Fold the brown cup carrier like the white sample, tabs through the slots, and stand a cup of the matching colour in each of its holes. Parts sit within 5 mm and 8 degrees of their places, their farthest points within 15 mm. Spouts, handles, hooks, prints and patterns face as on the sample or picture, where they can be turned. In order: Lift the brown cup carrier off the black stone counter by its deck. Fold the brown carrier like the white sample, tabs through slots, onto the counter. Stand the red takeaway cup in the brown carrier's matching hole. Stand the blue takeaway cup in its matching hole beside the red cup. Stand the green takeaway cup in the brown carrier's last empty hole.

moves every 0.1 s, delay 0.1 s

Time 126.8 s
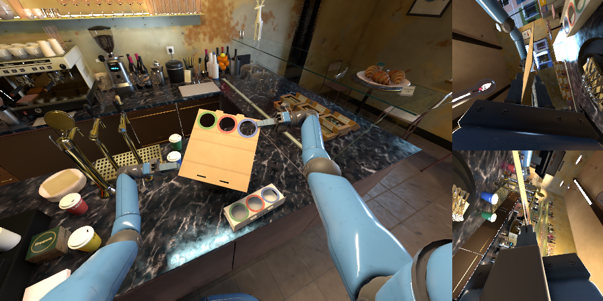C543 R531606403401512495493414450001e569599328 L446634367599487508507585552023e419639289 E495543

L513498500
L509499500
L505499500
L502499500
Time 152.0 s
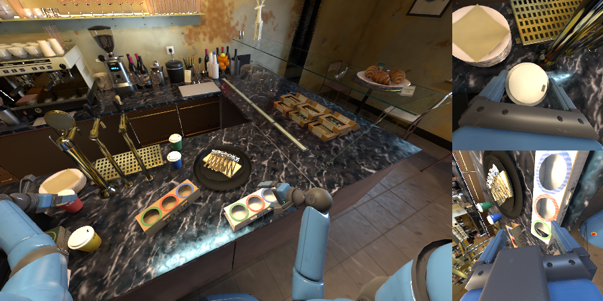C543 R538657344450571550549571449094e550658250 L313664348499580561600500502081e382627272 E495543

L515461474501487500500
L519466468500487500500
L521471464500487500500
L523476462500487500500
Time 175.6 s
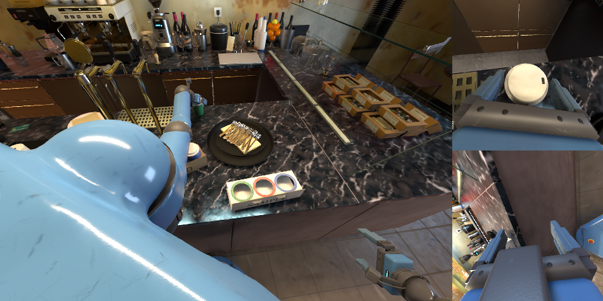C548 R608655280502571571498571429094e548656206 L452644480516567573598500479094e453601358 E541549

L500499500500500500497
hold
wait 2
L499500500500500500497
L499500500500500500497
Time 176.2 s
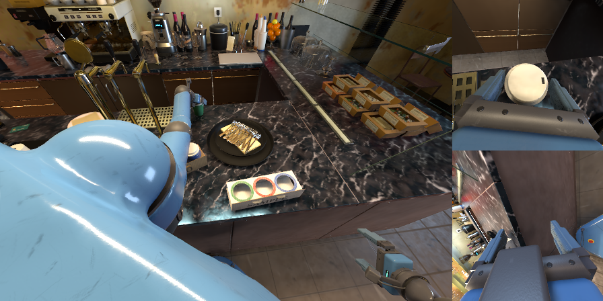C548 R608655280502571571498571429094e548656206 L452644480516567573598500479089e453601358 E541549

L500500500500500500497
L500500499500500500497
L500499499500500500497
L500500500500500500497
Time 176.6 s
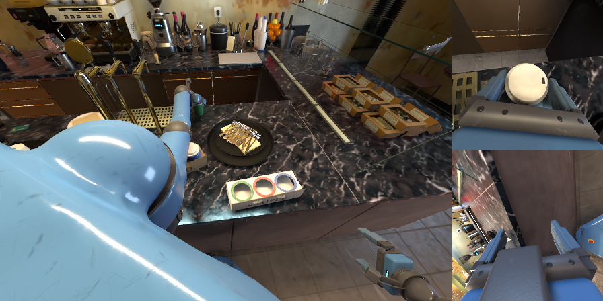C548 R608655280502571571498571429094e548656206 L452644480516567573598500479083e453601358 E541549

L500500500500500500497
L501499500500500500497
hold
L500499500500500500497
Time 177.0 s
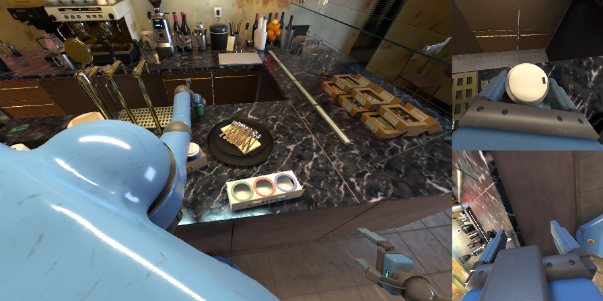C548 R608655280502571571498571429094e548656206 L452644480516567573598500479081e453601358 E541549

hold
hold
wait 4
R500498500 L500497499
R500493500e500494500 L500492499e500496499
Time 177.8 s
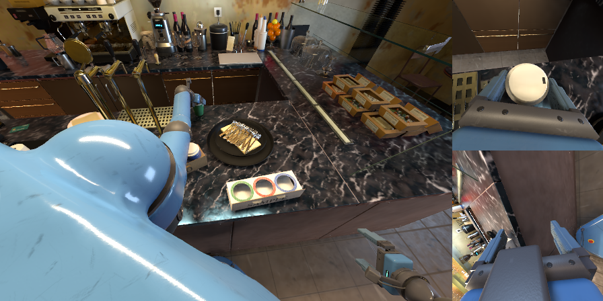C548 R608655280502571571498571429094e548656206 L452644480516567573598500479081e453601358 E541549

R500487499e499486499 L500485500e500486500
R500480499e500481500 L500478500e500481500
R500476499e502480501 L500474498e500482499
R500476499e502479501 L500475499e500482499
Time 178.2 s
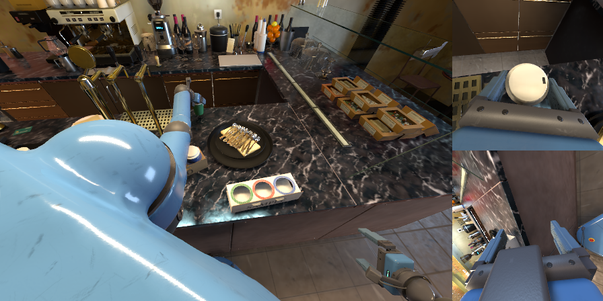C548 R608654280502571571498571429094e549656206 L452643480516567573598500479081e453601358 E541549

R500479499e500480500 L500478500e500481500
R500480500e500481500 L500480500e500481500
R500480500e500481500 L500480500e500481500
R500481500e500481500 L500480500e500481500
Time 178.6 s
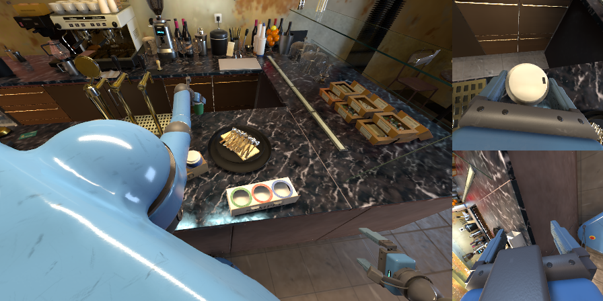C548 R608653280502571571498571429094e549657206 L452642480516567573598500479081e453602358 E541549

R500481499e500481500 L500480499e500482499
R500482499e499481499 L500481499e500482499
R500481500e499480500 L500480499e500481500
R500480500e500480500 L500479500e500480500
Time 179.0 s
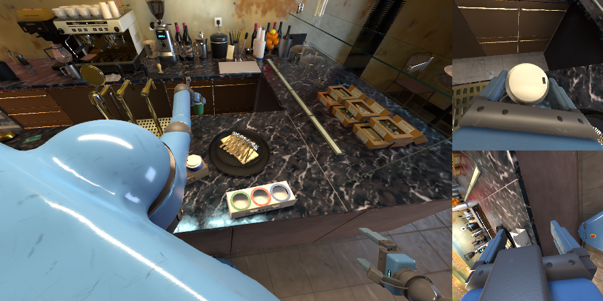C548 R608653280502571571498571429094e549656206 L452643480516567573598500479081e453601358 E541549

R500481499e499480500 L500480500e500481500
R500486499e496481498 L500485499e500481500
Re496487498 L500492499e500487500
R500499500
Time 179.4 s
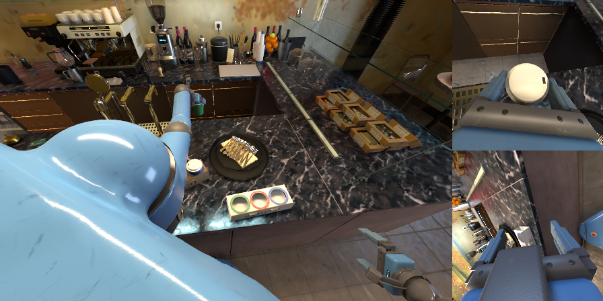C548 R608655280502571571498571429094e548657206 L452644480516567573598500479081e453602358 E541549

hold
hold
L500499500
R500499499
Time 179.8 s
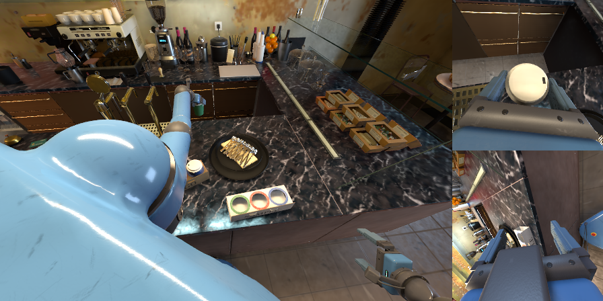C548 R608655280502571571498571429094e548656206 L452644480516567573598500479081e453601358 E541549

L499498496
L497496490501501500500
L495496480
L493495470500501500500
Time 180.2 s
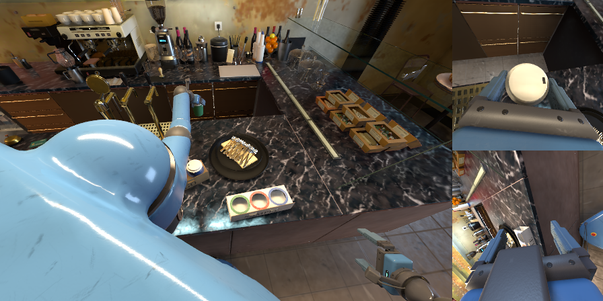C548 R608655280502571571498571429094e548656206 L451644475517566573598500478081e452610353 E541549

L491494460500502500500
L490492453500502500500
L490492450500502500500
L489492449500503500500
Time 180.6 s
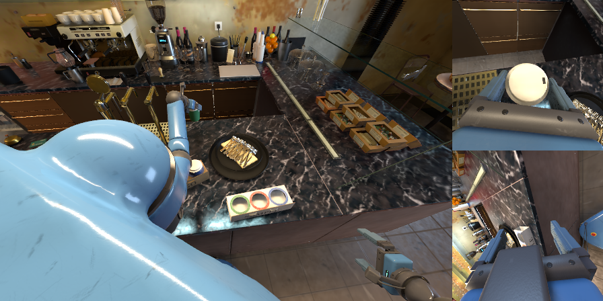C548 R608655280502571571498571429094e548656206 L446641456518567572597500475081e451628339 E541549

L489494450500503500500
L489494450500502500500
L489495450500502500500
L488496450500502500500
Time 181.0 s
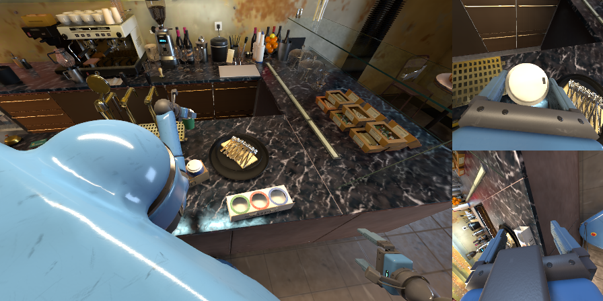C548 R608655280502571571498571429094e548656206 L441638433520566572596501472081e449640325 E541549

L487497450
L485498450500501499500
L484499451
L482501452
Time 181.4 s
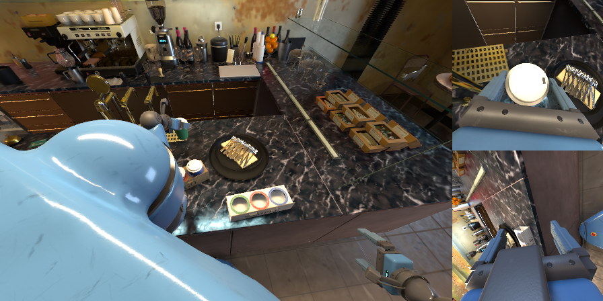C548 R608655280502571571498571429094e548656206 L435637411522566572596500471081e448647311 E541549

L480503453
L479505454
L477507454
L476509455
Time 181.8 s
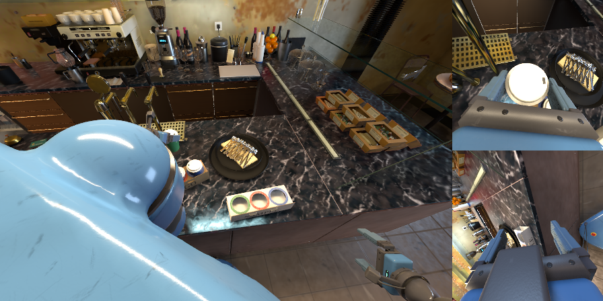C548 R608655280502571571498571429094e548656206 L426639390522566572596500471081e448652298 E541549

L476511456
L477514456
L481517456
L485520457
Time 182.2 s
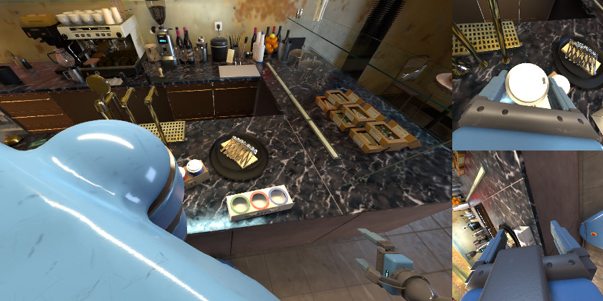C548 R608655280502571571498571429094e548656206 L416646371522566572596500471081e451655286 E541549

L491522462
L496521468
L500517477
L502512485
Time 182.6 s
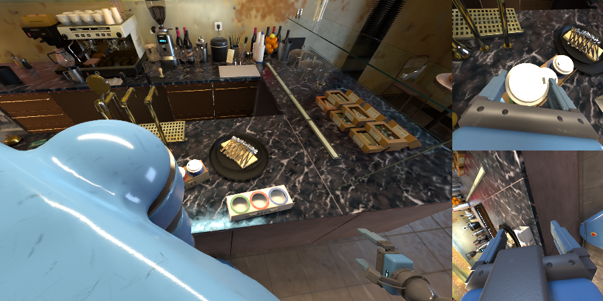C548 R608655280502571571498571429094e548656206 L414654357522566572596500471081e459656278 E541549

L501506492
hold
hold
L500502500
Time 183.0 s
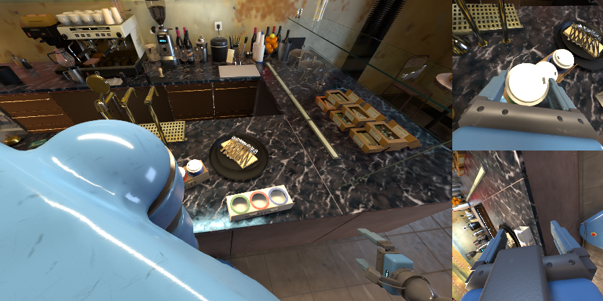C548 R608655280502571571498571429094e548656206 L414656354522566572596500471081e461656277 E541549

L500505500
L500509500
L499514500
L499518500
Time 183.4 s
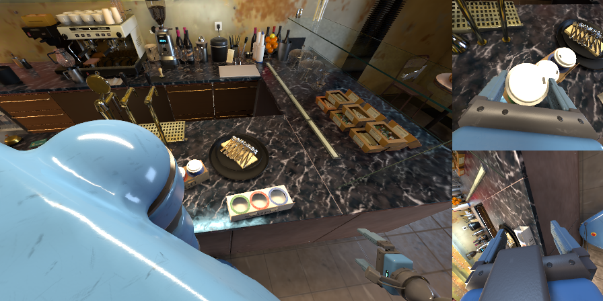C548 R608655280502571571498571429094e548656206 L414659355522566571596500471081e462656276 E541549

L500521499
L500522499
L500521499
L500518500
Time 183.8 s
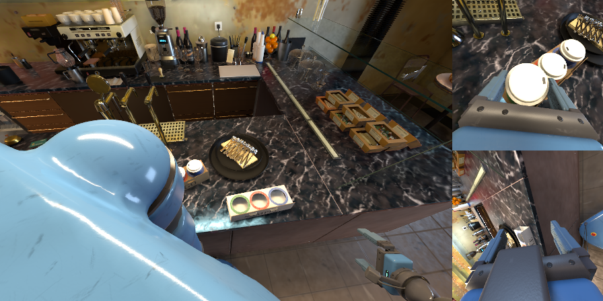C548 R608655280502571571498571429094e548656206 L414669354522566572596500471081e465656274 E541549

L500515500
L500512499
L500508499
L500504500
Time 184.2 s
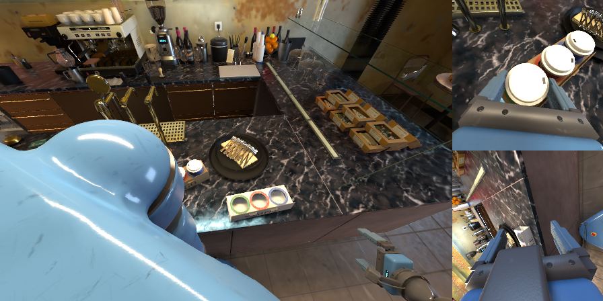C548 R608655280502571571498571429094e548656206 L414676354522566572596500471081e468656273 E541549

L500502500500500500513
hold
hold
hold
hold
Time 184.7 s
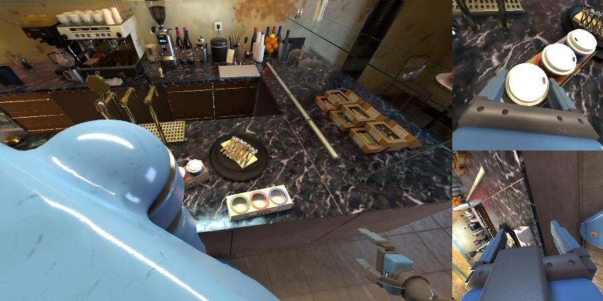C548 R608655280502571571498571429094e548656206 L414677355522566572596500471093e468656273 E541549

hold
hold
L500495500
L500490500
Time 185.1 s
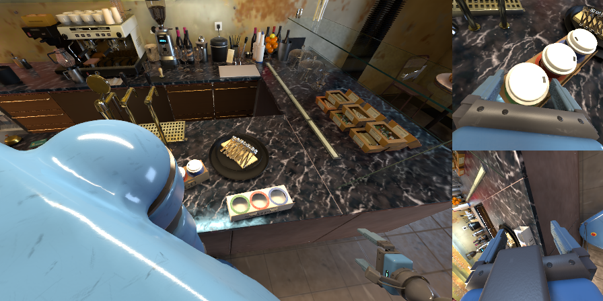C548 R608655280502571571498571429094e548656206 L414676355522566571596500471094e468656273 E541549

L500481500
L500472500
L500463500
L500457500499501500500
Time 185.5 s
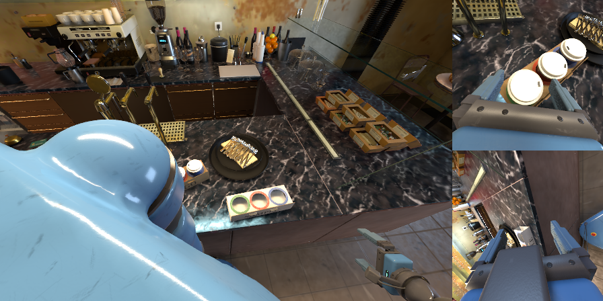C548 R608655280502571571498571429094e548656206 L414664354522566572596500471094e464656275 E541549

L500459500
L500464500
L501474500
L501483500
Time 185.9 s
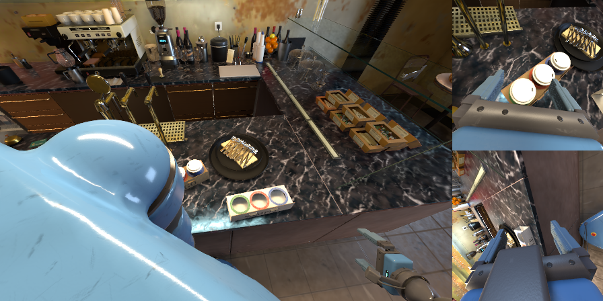C548 R608655280502571571498571429094e548656206 L414649354522567571595500470094e458656279 E541549

L500492500
hold
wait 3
L500500501
hold
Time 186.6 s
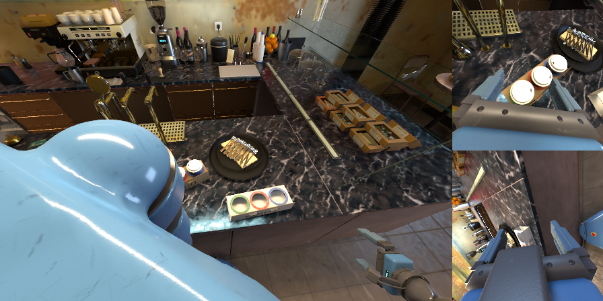C548 R608655280502571571498571429094e548656206 L414646354523567571595500470094e455656280 E541549

hold
hold
hold
hold
